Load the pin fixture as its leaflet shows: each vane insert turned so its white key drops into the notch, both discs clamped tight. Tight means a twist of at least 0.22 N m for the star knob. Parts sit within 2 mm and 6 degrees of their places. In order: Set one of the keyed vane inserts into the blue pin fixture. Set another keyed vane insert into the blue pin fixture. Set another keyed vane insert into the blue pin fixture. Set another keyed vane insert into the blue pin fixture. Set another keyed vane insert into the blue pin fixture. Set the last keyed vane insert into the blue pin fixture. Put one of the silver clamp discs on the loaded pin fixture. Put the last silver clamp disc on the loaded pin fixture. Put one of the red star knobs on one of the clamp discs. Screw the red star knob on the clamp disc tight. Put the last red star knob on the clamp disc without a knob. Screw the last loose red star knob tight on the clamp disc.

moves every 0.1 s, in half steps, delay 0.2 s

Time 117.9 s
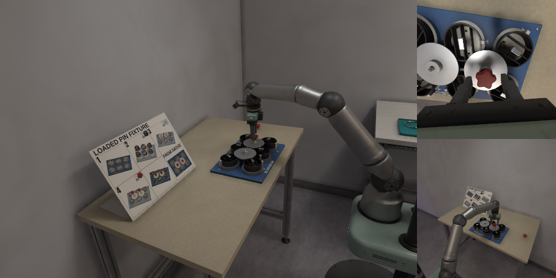C526 R542652563500600500529500596055e604596498

R506496532503470502500
R511500553506452502500
R514500568509440502500
R516500579510430503500
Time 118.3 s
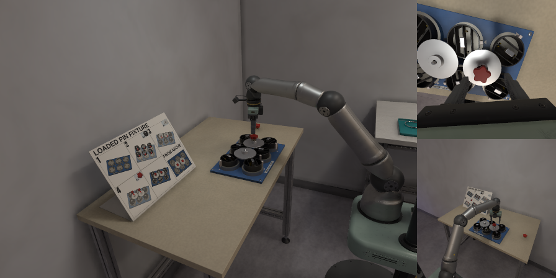C526 R542647567499600502517498599068e605596501

R519500584513424502500
R518500583514424501500
R515500584516424499500
R518500586517424498500
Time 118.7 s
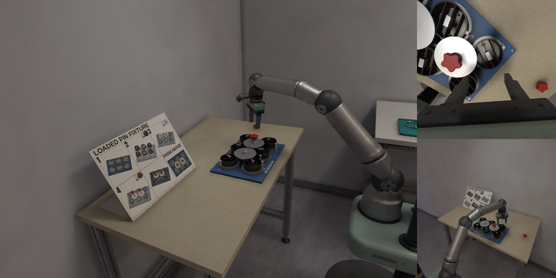C526 R546647584495600508465491593068e606598510

R519498584518426496500
R518498583518426493500
R517500585519426492500
R517502585522426491500
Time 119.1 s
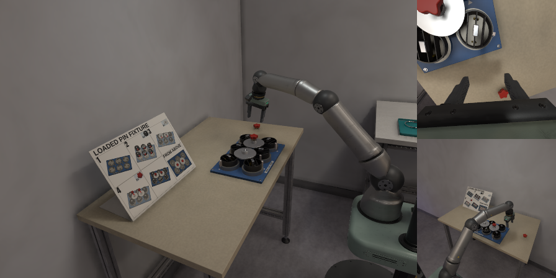C526 R550647603490598516420482557068e609602521

R518506583523426490500
R518516583521426488500
R515538581521430486500
R514556575522436487500
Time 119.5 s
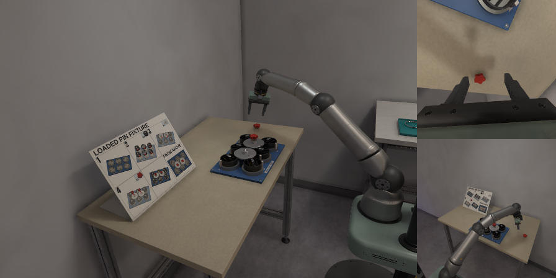C526 R554647622485596524401485501068e611609533

R510562557517452490500
R510558537510468493500
R503542520506482495500
R502522507
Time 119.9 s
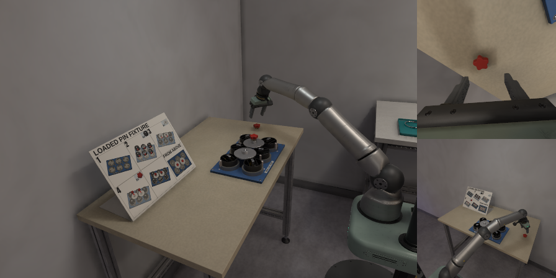C526 R557658638481594530411497454068e613616543

R500508500502500501500
hold
hold
R500502500500500500490
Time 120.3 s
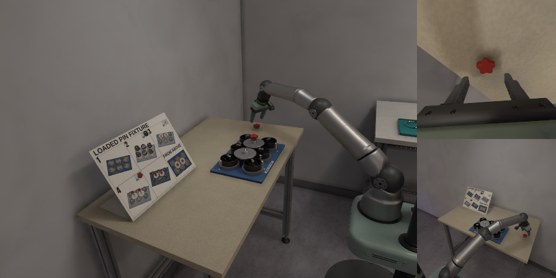C526 R557664640481593531415500447068e614617544

R499506502
R499516502
R500526500
R500532500
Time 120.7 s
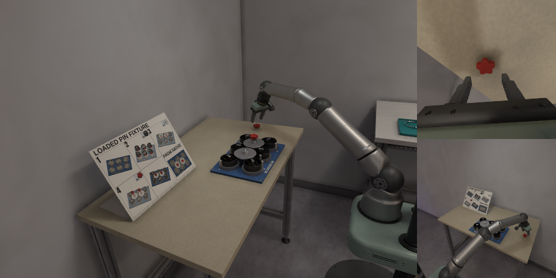C526 R557665640481593531415500447058e613617544

R500532500
R500530500
R500522500
R500514500
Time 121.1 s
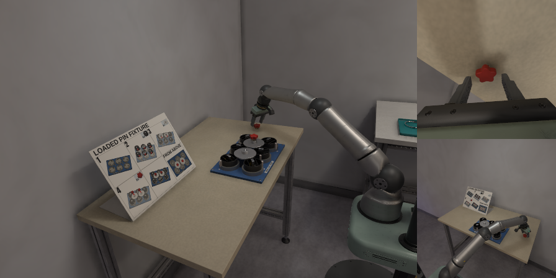C526 R557672640481593531415500447058e613617543

R500506500500500500460
R500500500500500500460
R500500500500500500460
R500500500500500500490
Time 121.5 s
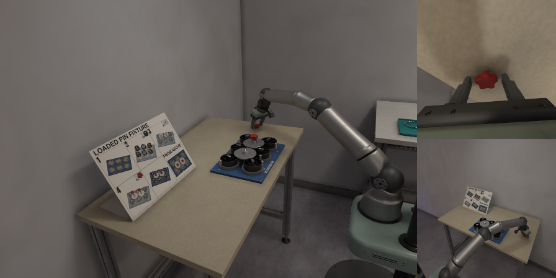C526 R557675640481593531415500447057e613617543

R500498500500500500490
R500492500500500500490
R500480497
R496454485500492500500
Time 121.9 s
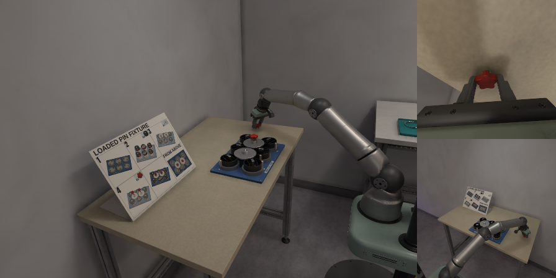C526 R557675640481593531415500447040e613617543

R490424467500480500500
R478400436500464500500
R468392406498446499500
R462406384498434499500
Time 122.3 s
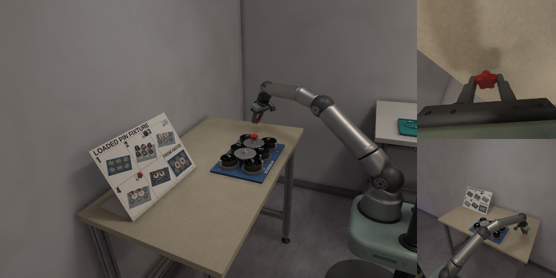C526 R555662635477593529421500438040e614613541

R459432375498428499500
R458462369500426500500
R459486367499424502500
R459498367497424500500
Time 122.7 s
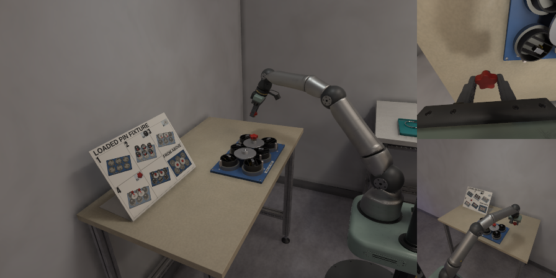C526 R547643609466593515462501408040e620600530

R459500367498424499500
R462502367498424499500
R465502366498424499500
R464500368500426500500e486494475
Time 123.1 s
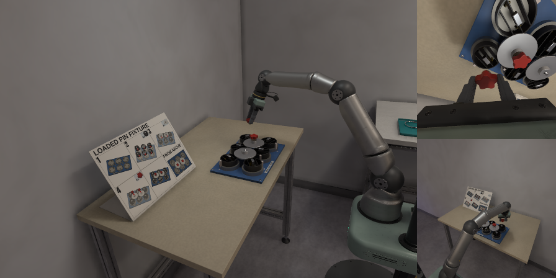C526 R538642579464593493520501402040e625593522

R464502371500428500500e480498477
R470508383498432499500
R476516402498442499500
R481530431500460500500
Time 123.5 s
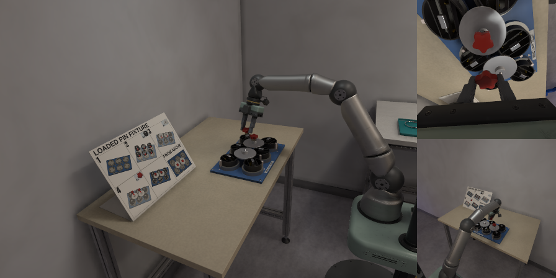C526 R530643550474593475569501428040e622591516

R490540460500476500500
R495534484
R498522496
R500510500
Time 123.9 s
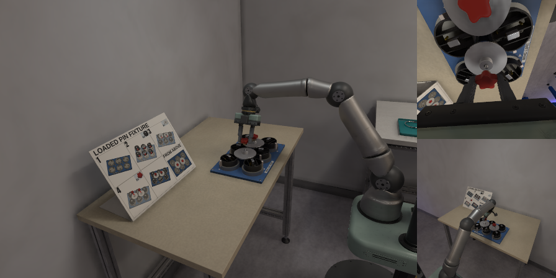C526 R527650537482593469587500450040e619592515

R502504501500500500500
hold
hold
hold
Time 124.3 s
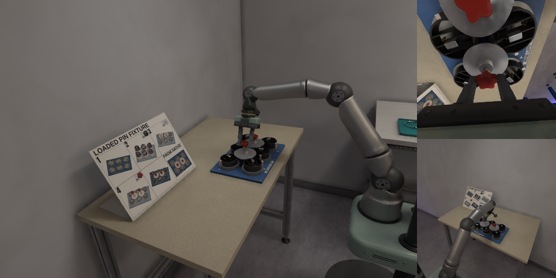C526 R527652537482593469587500450040e619592515

R500502500
R498504499
R498506499
R500508500
R500510500
R500512500
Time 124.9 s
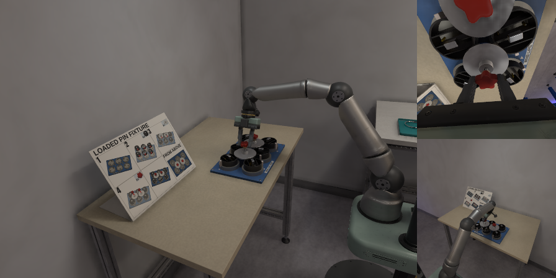C526 R527653536482593469586500450040e619592515

hold
R500508500
hold
hold
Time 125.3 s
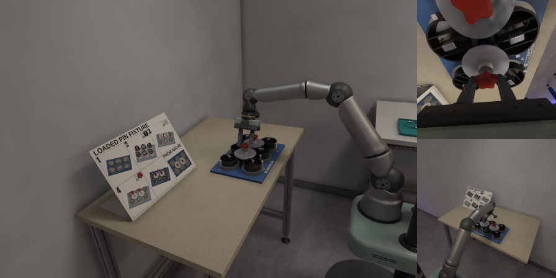C526 R527655536482593468587500450040e619593515

R499502502500500500515
hold
hold
hold
R500500500502498501500
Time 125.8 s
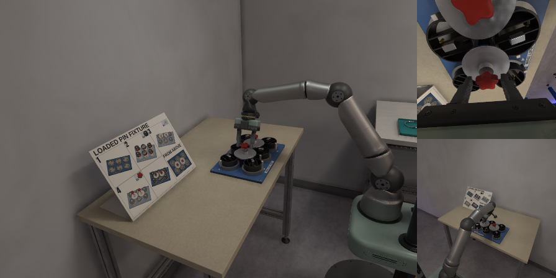C526 R527655536482593468586500450055e618593515

R500500500504494501500
R502500501509482502500
R500500500516464505500
R500500500522442507500
R502500501530424507500
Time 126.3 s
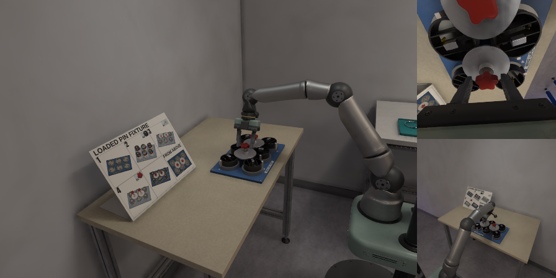C526 R527655537483594471590502456055e618593515

R502502504532414504500
R502500501533410500500
R500500503528416496500
R502500501521430496500
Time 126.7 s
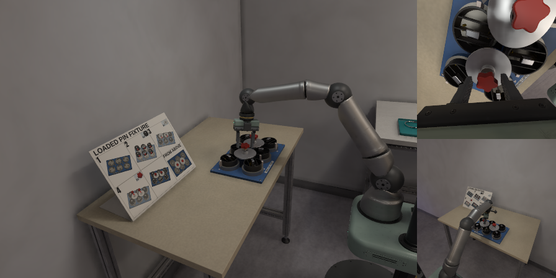C526 R527655537491598484599511511055e617593514

R500500500514448495500
R500500500508470496500
R499500502504488498500
R502500501
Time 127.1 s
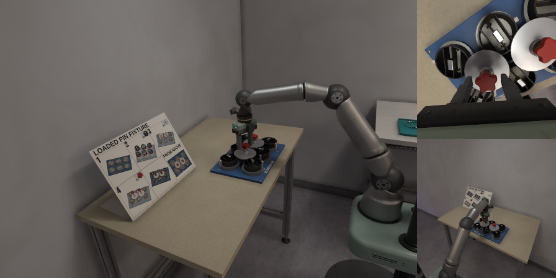C526 R527655537499600498578502562055e615594513

R502500501500500500460
R500500500500500500460
R500500500500500500460
hold
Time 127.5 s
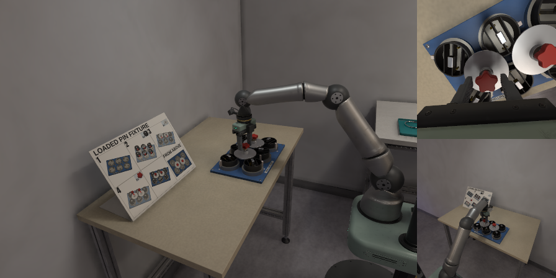C526 R528655537500600500575500566041e614594513

R500500500500520500500
R500500500500564500500
R500500500500596500500
R500500500500606500500
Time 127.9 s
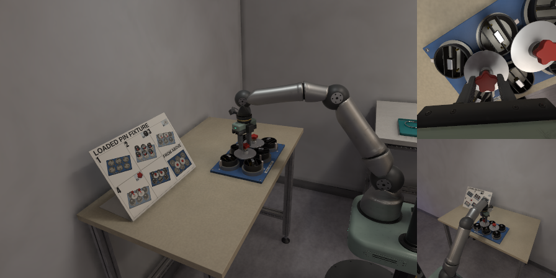C526 R528655537500600500583500556040e614594512

R500500500500608500500
R498500499500608500500
R498500499500606500500
R498500499500606500500
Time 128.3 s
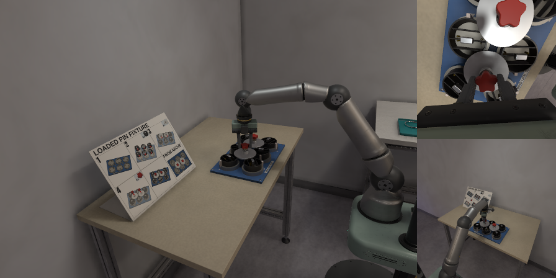C526 R528655537500600500597500477040e613593509

R498500499500608500500
R497500500500608500500
R497500500500606500500
R497500500500606500500
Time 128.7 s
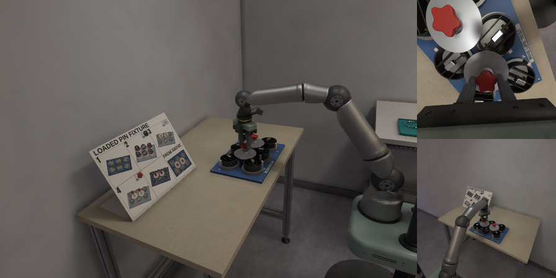C526 R528655537500600500549500413040e612593505

R497500500500608500500
R497500500500608500500
R497500500500608500500
R497500500500606500500
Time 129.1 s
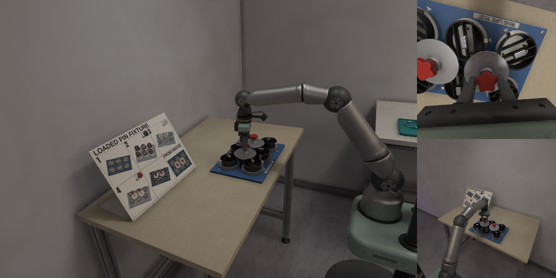C526 R528655537500600500469500405040e611592502

R499500502500608500500
R499500502500608500500
R499500502500606500500
R499500502500606500500
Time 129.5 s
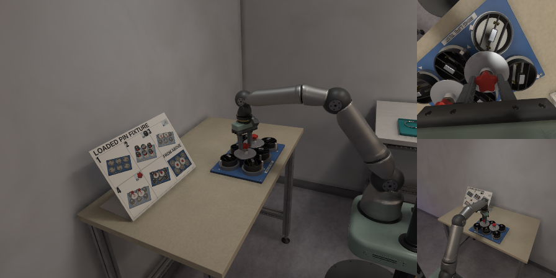C526 R528655537500600500409500459040e609593498

R499500502500608500500
R499500502500608500500
R499500502500608500500
R499500502500608500500
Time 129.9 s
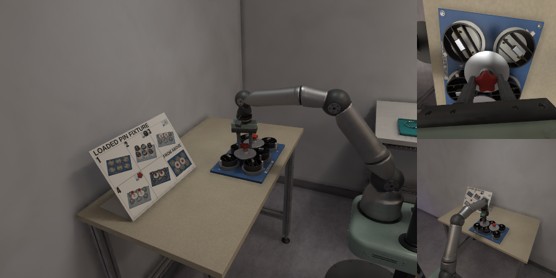C526 R528655537500600500408500540040e607593495

R499500502500606500500
R499500502500606500500
R499500502500586500500
R500500500500544500500
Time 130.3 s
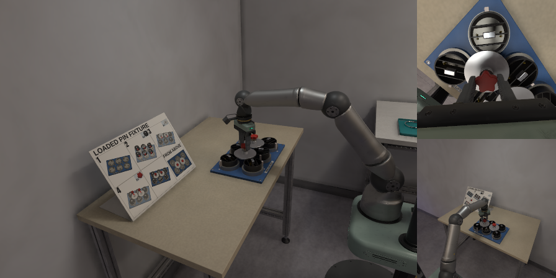C526 R527656537500600500467500594040e605594491

hold
hold
R500500500500500500515
hold
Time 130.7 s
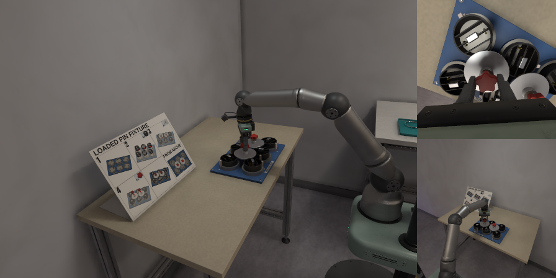C526 R527656537500600500497500600040e604594490

hold
hold
R500500500500494500500
R500500500500456500500
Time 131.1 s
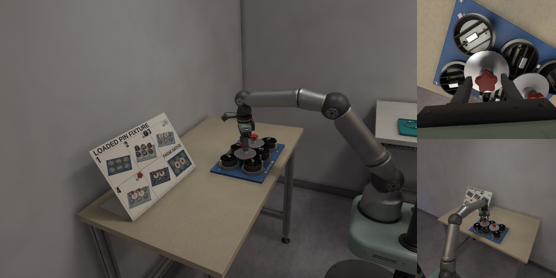C526 R527655537500600500497500600055e604594490

R502500501500412500500
R502500501500392500500
R500500500500388500500
R500500500500388500500
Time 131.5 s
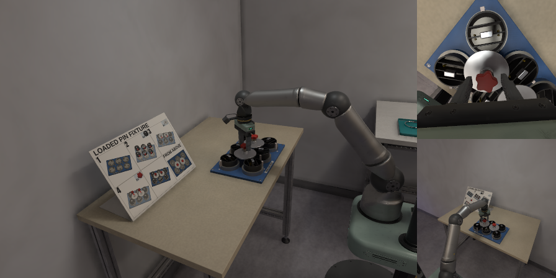C526 R528656537500600500453500588055e605594491

R500500500500388500500
R500500500500388500500
R500500500500388500500
R500500500500388500500
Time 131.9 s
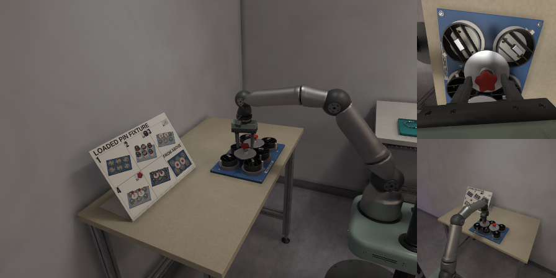C526 R528656537500600500402500521055e607593495

R500500500500388500500
R500500500500388500500
R500500500500388500500
R500500500500388500500e503500510
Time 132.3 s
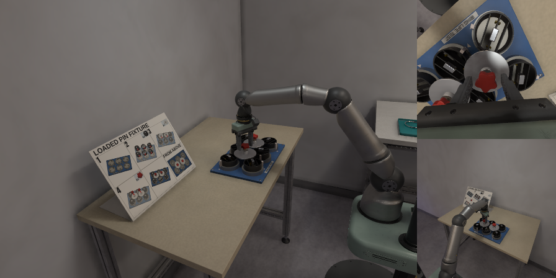C526 R528656537500600500421500439055e609592499

R500500500500388500500
R500500500500388500500
R500500500500388500500
R500500500500388500500
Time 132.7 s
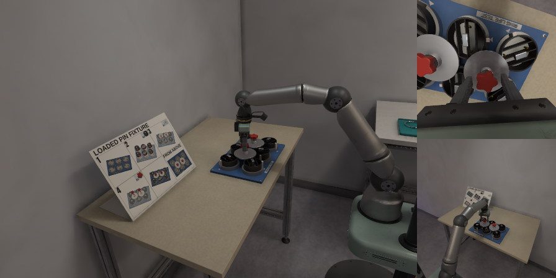C526 R527656537500600500496500400055e611592502

R500500500500388500500
R499500502502388501500
R500500500502388501500
R500500500501388498500
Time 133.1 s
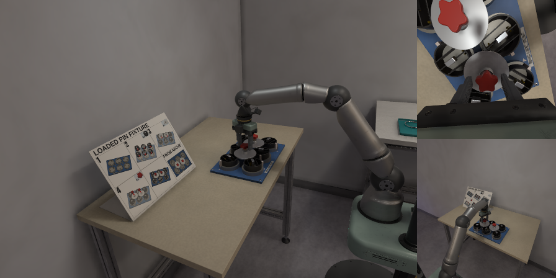C526 R527656537500600500574500433055e612593505

R500500500501388498500
R500500500500388500500
R500500500500388500500
R500502500500388500500
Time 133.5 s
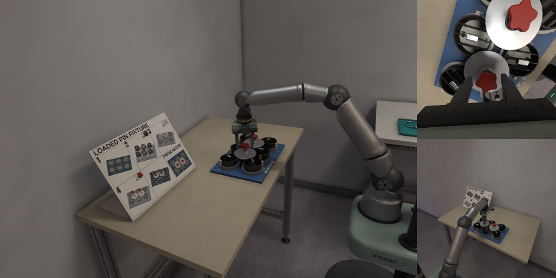C526 R527655537500600500599500513055e613593509

R500500500500394500500
R500498500500432500500
R500500500500476500460
R500500500500496500460
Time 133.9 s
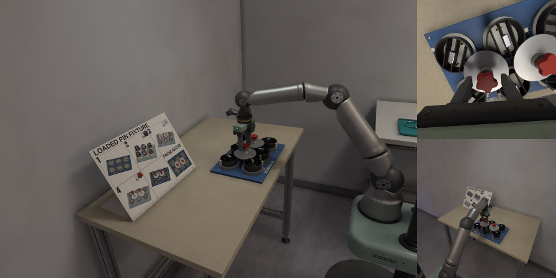C526 R527655538500600501560500580055e615594513

R500500500500500500460
R500500500500502500490
R500500500500506500490
R500500500500544500490
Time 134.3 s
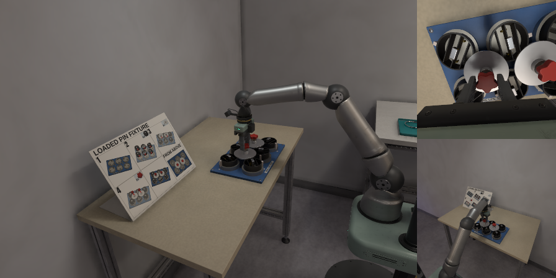C526 R527656537500600501556500583040e615594514

R500500500499588502500
R500500500499608502500
R500500500499612502500
R500500500499612502500
